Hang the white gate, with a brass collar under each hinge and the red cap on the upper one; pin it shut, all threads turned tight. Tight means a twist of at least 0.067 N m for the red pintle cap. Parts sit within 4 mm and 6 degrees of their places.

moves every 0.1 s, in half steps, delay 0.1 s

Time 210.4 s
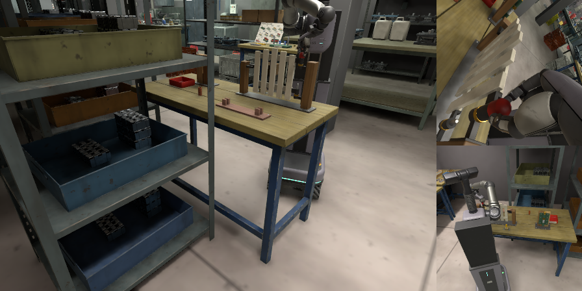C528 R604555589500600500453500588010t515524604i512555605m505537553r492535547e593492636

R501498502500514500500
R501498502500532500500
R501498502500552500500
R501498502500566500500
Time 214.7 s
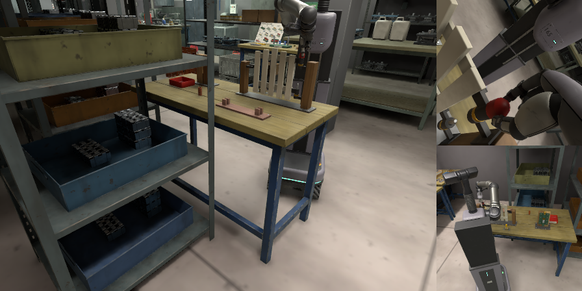C528 R605554589500600500544500590009t511524604i514554605m506537554r492534549e584498638

R495500504500534500500e468512513
R495500504500552500500e452518522
R495498504500562500500e444520528
R497498503500568500500t512527489i504472487r500501499e438522536
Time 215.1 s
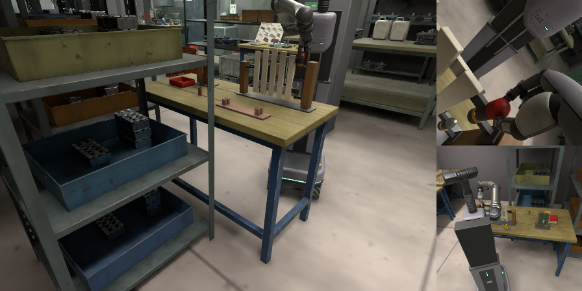C528 R604555589500600500561500579009t508525603i515554605m506538553r492535547e580499639

R497498503500570500500e437524541
R497498503500568500500t516527488e439524542
R499498504500488500500e510496493
Ri505475488r500501500
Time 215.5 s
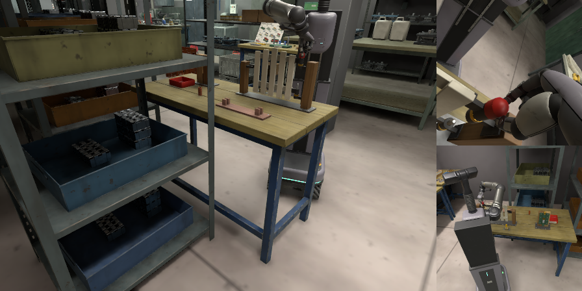C528 R605555588501600499585500553005t508527603i513552605m506538553r492535547e570503645

Rt507523490i505474487
hold
hold
Rt507518492i504477488
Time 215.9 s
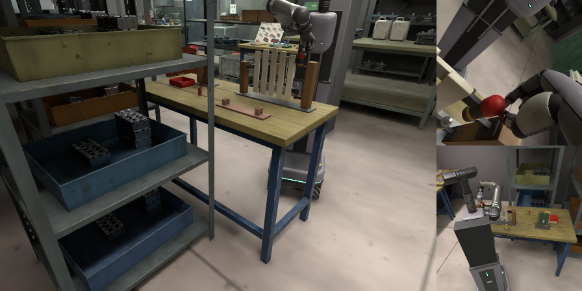C528 R607555588501600500575500566000t510542597i514545603m506538553r492536547e574502642

R492498502499500498500t505509497i504478489
hold
R492500502t505509496i504477488
Rt506511495i505477487
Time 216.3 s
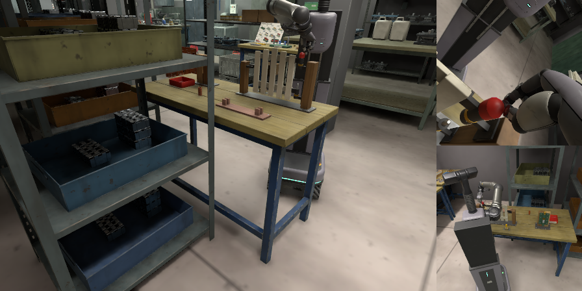C528 R607554588502600499576499565000t509543598i514544604m506538553r492536547e575502642

R496500501500500500500i505476487
hold
Rt507511495i505476487
Rt507511494
Rt507511493i506478487
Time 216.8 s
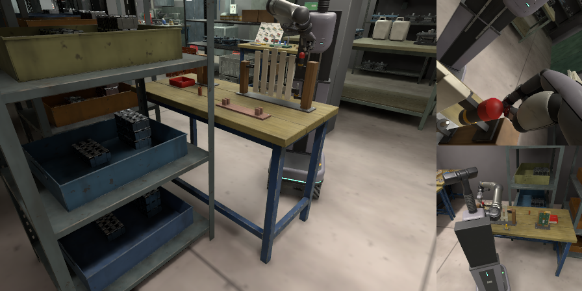C528 R607554588502600500576499565000t508544598i514542604m506538553r492536547e575502642

Rt506506496i504484491m500500501r500499501
Rt505490502i502501500m500498503r500499504
Rt503475505i500518503m500500505r500497506
Rt502473504i500522503m500499507r500498506
Rt503473504i499522501m500499506r500499505
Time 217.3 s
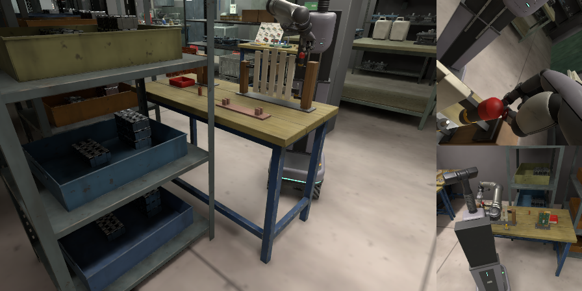C528 R607554588502600500576498565000t508537599i515550606m506537557r492534551e575502642

Rt505473505i499511500m500500504r500500504
Rt508479503i499502499m500500502r500500502
Rt503494502i499498500
Rt500503501
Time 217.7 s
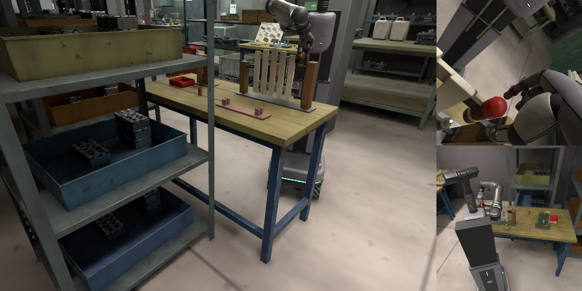C528 R606555588502600500576499565030t513509604i514565606m506537562r492534555e575502642

Rt499508500
Rt499507500i499499499
R502498501
hold
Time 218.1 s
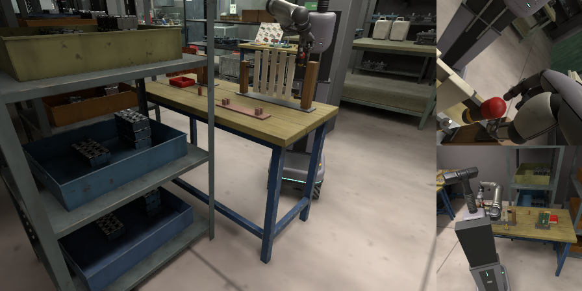C528 R606555588502600499576499565022t513515604i513563606m506536562r492534555e575502642

hold
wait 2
R503498503501498502500
R503498503499498504500
hold
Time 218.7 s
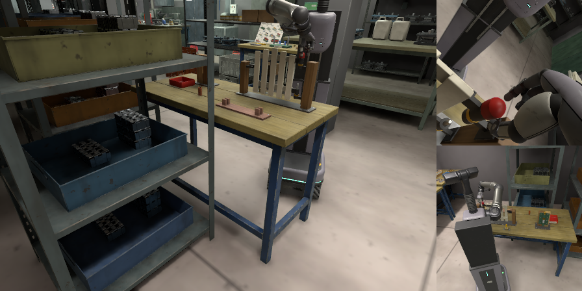C528 R606555588502600500575499566021t512516604i512563605m506536562r492534555e575502642

hold
hold
R491472505500492500500e496502501
R483450507500482500500e498500501
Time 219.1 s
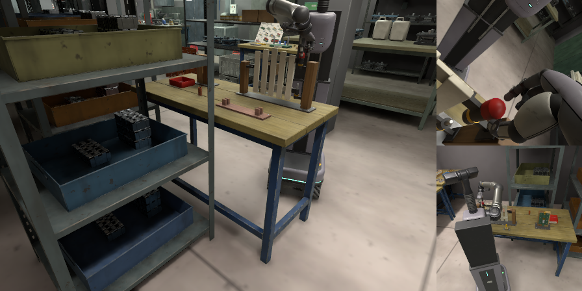C528 R606554589500600499575500566021t512516604i512563605m506536562r492534555e575501642

R483452507500464500500
R491472505500442500500
R501492502501416502500
R504498501501392502500e565484467
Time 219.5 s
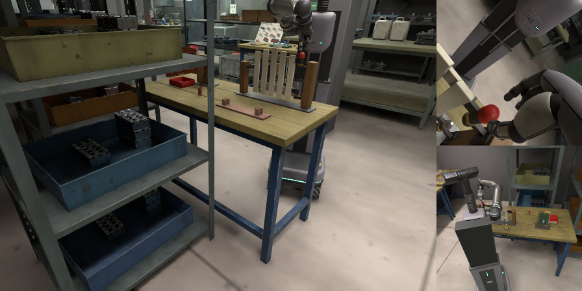C528 R603548590501600499557500582021t512516604i512563605m506536562r492534555e576501641

R504498501501376502500e580456475
R504496501501368502500e578442490
R503496503500366500500e559442504
R502498501500364500500e549436519
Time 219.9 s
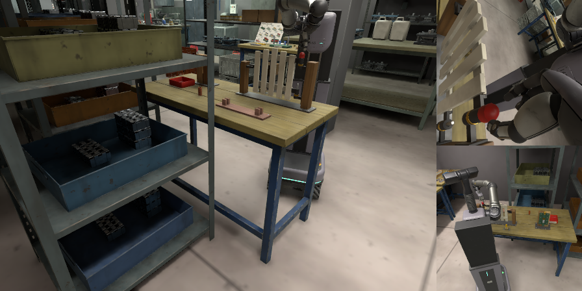C528 R604548589500600499479501598021t512516604i512563605m506536562r492534555e590494636

R501498502500362500500e543426534
R501498502501362502500
R501498504501362502500
R501498504501362502500e471452558
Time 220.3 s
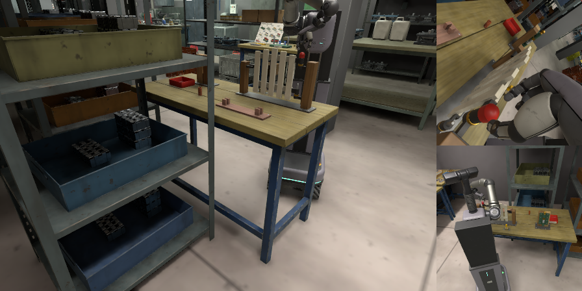C528 R604548589500600499421501561021t512516604i512563605m506536562r492534555e595485641

R501498502500364500500
R502498501500370500500
R504498501500388500500
R504498501498412501500
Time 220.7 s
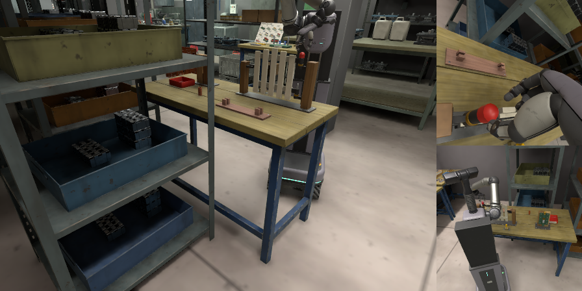C528 R603548589501600500401501487021t512516604i512563605m506536562r492534555e589478651

R502498501498446501500
hold
hold
hold
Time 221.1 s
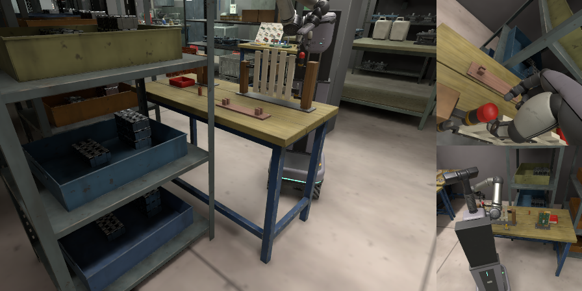C528 R604548590500600499410500456021t512516604i512563605m506536562r492534555e582477657

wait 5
R502500499
hold
hold
R502510499502500501500t500502500i500497500
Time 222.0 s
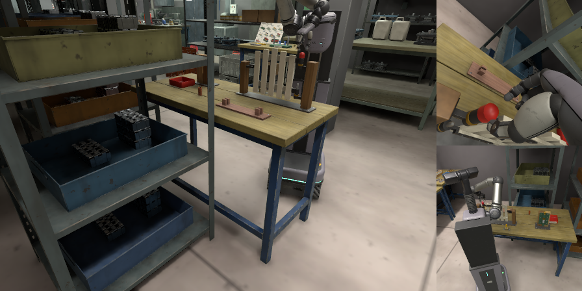C528 R604548589500600499410500457021t512516604i512563605m506536562r492534555e582477657

R502520499t501511498i502488498m500500499r500500499
R502530499t501503500i501496500m499500500r499500500
R502532499t500499500i500502500
R502526501i499506501m500500501r500500501
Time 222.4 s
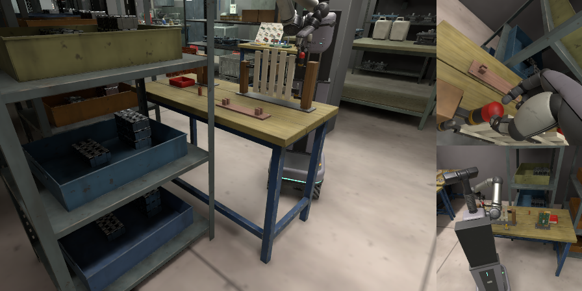C528 R604551589500600500410500457012t513522604i514556605m505536562r491534555e582478656

R502520501
hold
hold
hold
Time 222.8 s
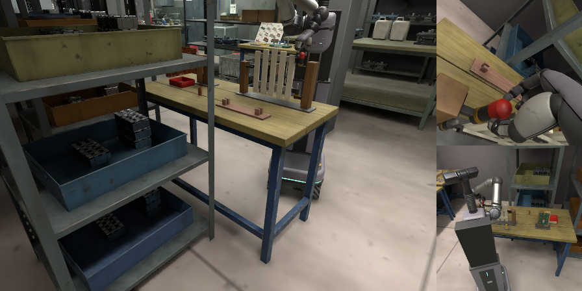C528 R604555589500600500410500457019t513518604i513561605m505536562r492534556e582479654

hold
Rt500504501i500495500
hold
Rt500504500i500495500
Rt500505500i500494500
Rt500505500i500499500
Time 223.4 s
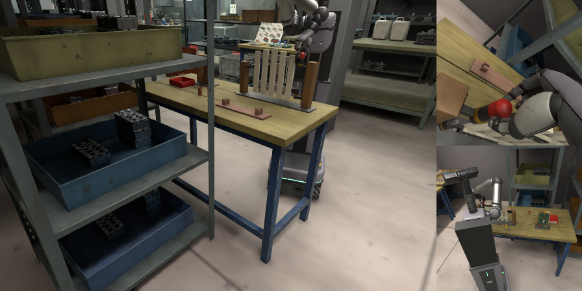C528 R604555589500600500410500457013t513521605i513557606m506536562r492534556e582479654

Rt500503499i500496499
Rt501511497i502488496m500500498r500500498
Rt502517494i503481493m500500497
R500500500500504500500t501519494i503480493r500500497
R502498499500512500500t502520493i503480493m500500497
R502498499500522500500m500500497r500500498
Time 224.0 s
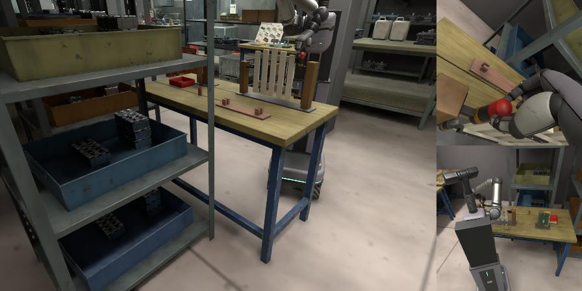C528 R603555589500600500409500458010t513523604i513555605m506536560r492534553e582480654

R502498501500534500500r500500498
R502498501500544500500m500500497r500500498
R502498501500552500500
R502498501500556500500m500500497r500500498
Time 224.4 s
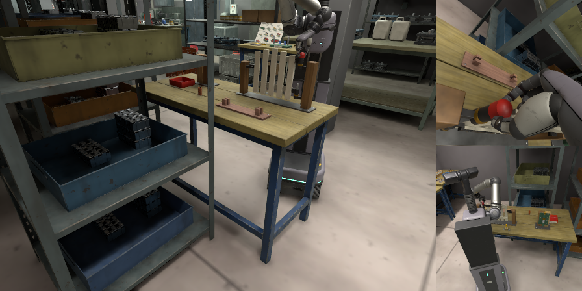C528 R604555589500600500403500477010t510523604i513555605m506537556r492534551e585480651

R502498501500558500500
R503498503501558502500t509520494i502481493m500500498r500500498
R502498501501556502500
R503498497500550500500
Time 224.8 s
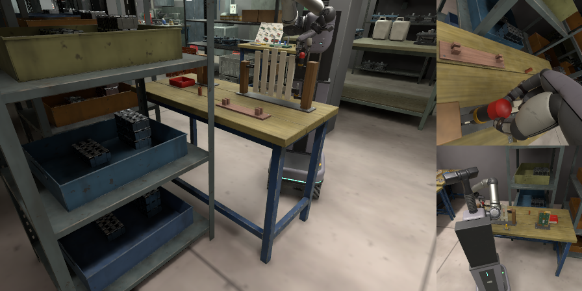C528 R603555590500600500401500510009t508524604i513554605m506537554r492534549e590481646

R503498497500540500500t511519494m500501499r500501499
R503498495498526501500
R500498494498514501500
hold
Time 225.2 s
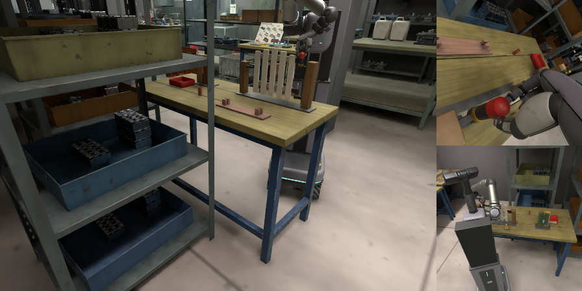C528 R604555590500600501405500532008t508525604i513554605m506537553r492535548e593483643

Rt512518494i503483494r500501499
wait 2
R501500498500500500500
hold
R501500496
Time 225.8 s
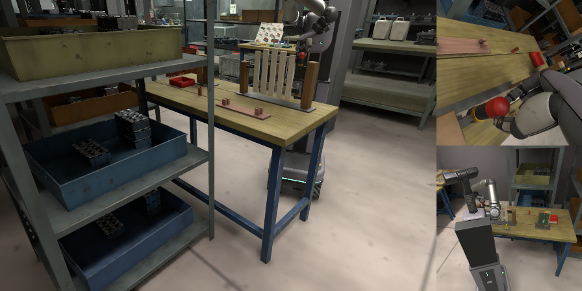C528 R604555591500600500406500533007t509526604i513553605m506538553r492536547e593483643

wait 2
Rt508512496i501488496
Rt502504499i500496499
Rt500499500i500501500
Rt500498500i500502500
Rt501497500i500503500
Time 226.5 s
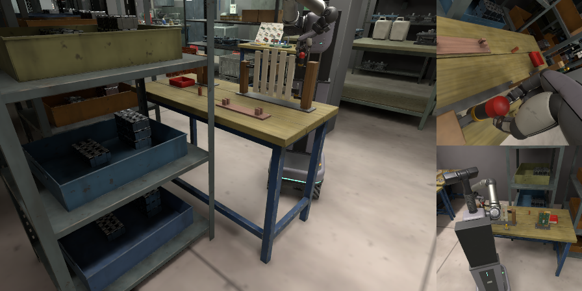C528 R604555591500600501406500533009t508525604i513554605m506538553r492536547e593483643

Rt502495500i500504500
Rt504494500i501505500m500499504r500499504
Ri500504500m500500505
Rt502498500i500502500m500501506r500499505
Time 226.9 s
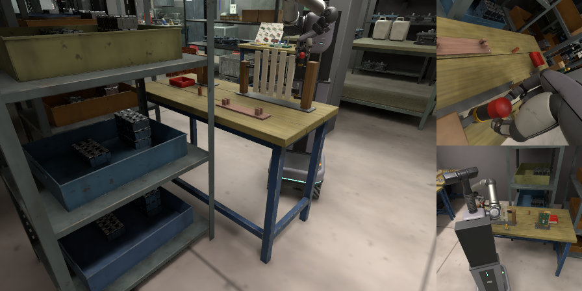C528 R604555590500600500406500533017t511519604i513560605m506537554r492535549e593484643

Rm500500505r500499505
Rt501500501m500500504
Rm499499503
Rr500500501
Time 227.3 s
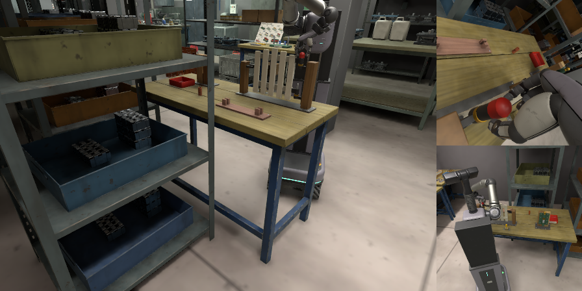C528 R604555590500600500406500533019t512517604i513561605m506537561r492534555e593484643

Rr500500501
Rm500500501
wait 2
R502498499500488500500
R499498496500468500500
R499496496500440500500
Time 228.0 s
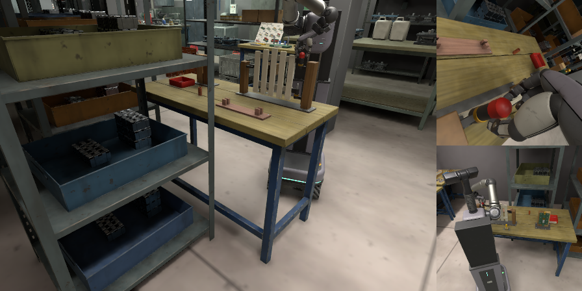C528 R604555590500600501405500530019t513517605i513561605m505537562r492534555e593483643

R499498498500414500500
R502498501498400501500
R502498501498400501500
R502498501500424500500
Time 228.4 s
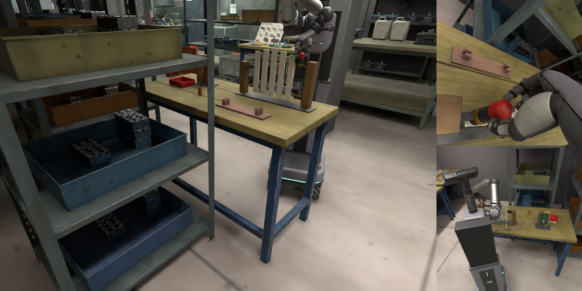C528 R603555589500600500402500482019t513517605i513561605m505537562r492534555e587481649

R502498501500456500500
hold
hold
hold
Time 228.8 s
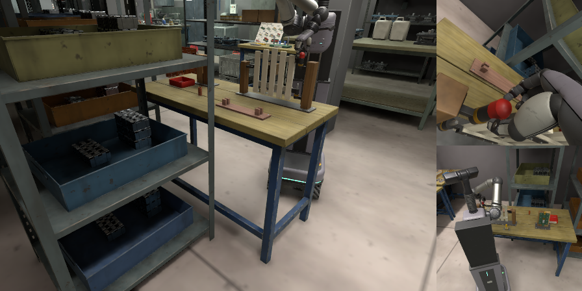C528 R603555589500600500410500456019t513517605i513561605m505537562r492534555e582480654

hold
Rt500506500i500496500
hold
Ri500496500
Rt500501500i500496500
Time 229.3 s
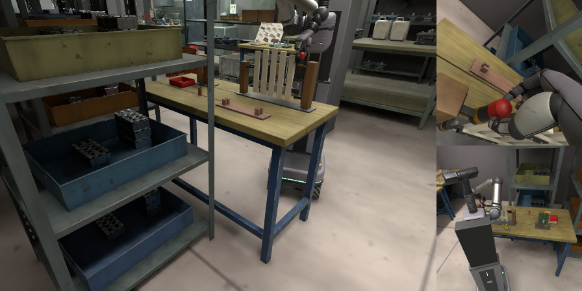C528 R603555589500600500410500456014t513521605i513559605m505537562r492534555e582480654

Ri500496500
Rt500502499i500499500
Rt501512497i501492498m500500499r500500499
Rt502521493i503484494m500500497r500500497
R502498499500502500500t502525491i503478492
R502498499500508500500m500500497
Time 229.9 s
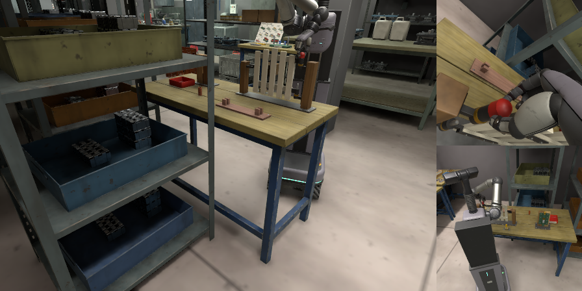C528 R604555589500600500410500457010t513523604i514555605m505537560r492534554e582480654

R503498497500518500500i503479492m500500497r500500498
R501498498500528500500t503524491r500500498
R501498498500536500500m500500497r500500498
R501498498500540500500
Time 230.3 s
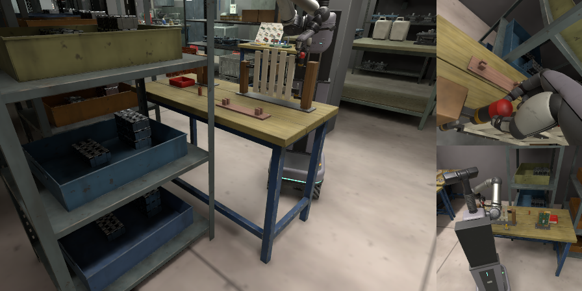C528 R604555589500600500406500467010t511524604i513555605m505537557r492534551e584480651

R501498498500540500500t506524491m500500498r500500498
R501498498500538500500m500500498
R501498498500534500500
R501498498500524500500t510524492m500501498r500501498
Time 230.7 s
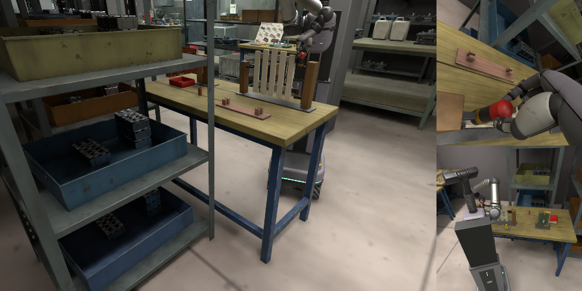C528 R604555589500600500401500486009t507524604i514555605m505537555r492534549e587481649

Rt512524492
hold
Rt514524491r500501499
hold
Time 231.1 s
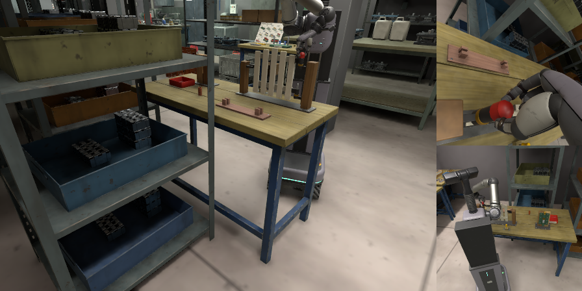C528 R604555589500600500400500497010t506524604i514555605m505538553r492535547e589481647

Rt514523491i502480492
Rt507511497i500490497
Rt499500500i499500500r500499500
Rt500498500i500502500
Rt500498500i500503500
Rt502497500i501504500
hold
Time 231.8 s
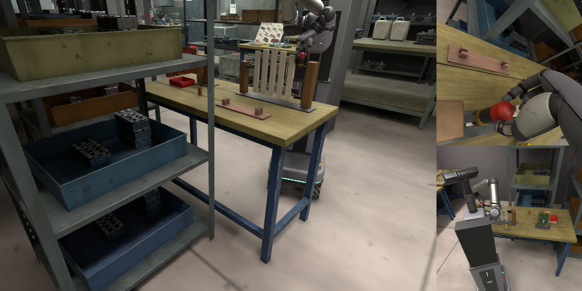C528 R604555588500600500400500497013t505521604i514557605m505538553r492535547e589481647

R501500502i500501500
Rt503497500i499500500m500499504r500500504
R501490502t504498500m500500505r500499505
R502474501t505499500i499501500m500500505
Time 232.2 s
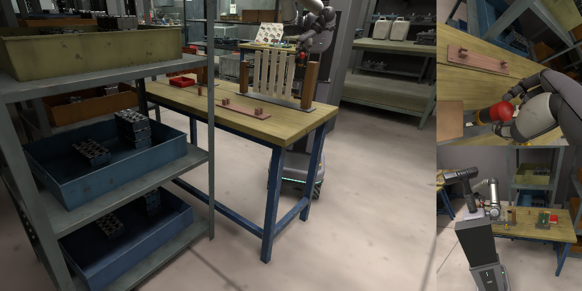C528 R603555588500600500400500497018t508518604i514559605m505537556r492534550e589481647

R503458503498496501500i499501500m500500505r500500505
R505448505498490499500t503501500m500499504
R508448506493480496500m500499504
R510450507490470493500m500500502
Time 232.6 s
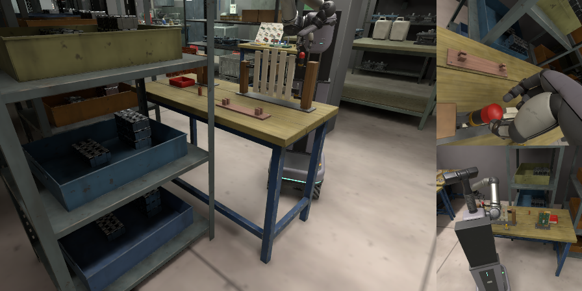C528 R604548589501600499400501494018t512518604i513560605m505537561r492534554e588479650

R513454509489464491500r500500501
R513456509487462491500
R513458509487462491500
R513458509487462491500
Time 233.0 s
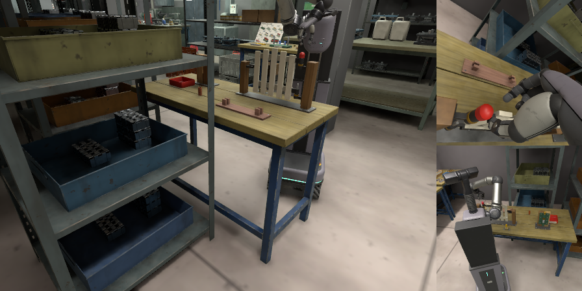C528 R606540590507599492405505470018t512518604i513560605m505537562r492534555e581476659

R510466507490468493500
R507478504
hold
hold
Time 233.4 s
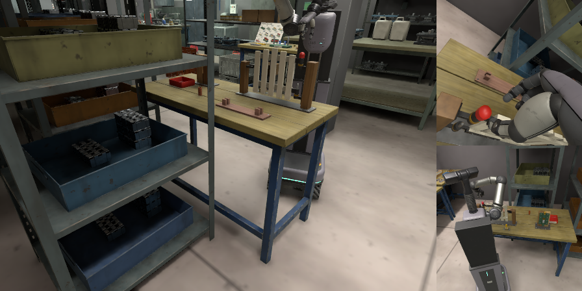C528 R607535591512599489410506457018t512518604i513560605m505537562r492534556e577476664

hold
hold
B499499499
B495495490
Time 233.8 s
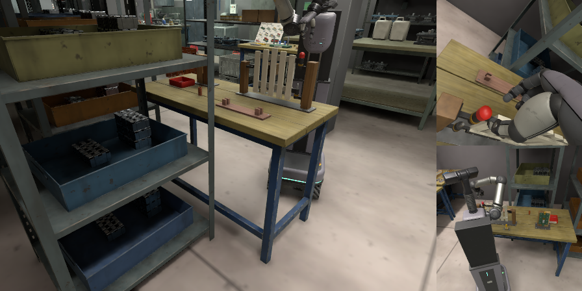C528 R607535591512599489410506457018t512518604i513560605m505537562r492534556e577476664

B487488476
B478480460
B471473446
B466469436
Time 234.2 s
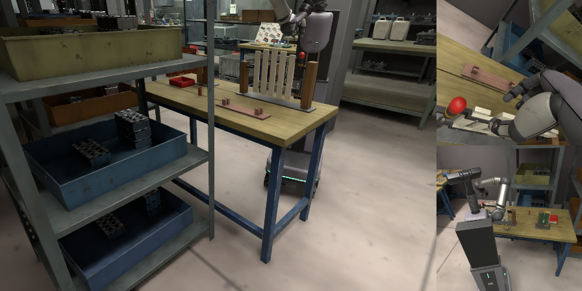C528 R596536603511599488406506465018t512518604i513560605m505537562r492534556e573476676

B463466432
B463466431
B465468434
B469472442
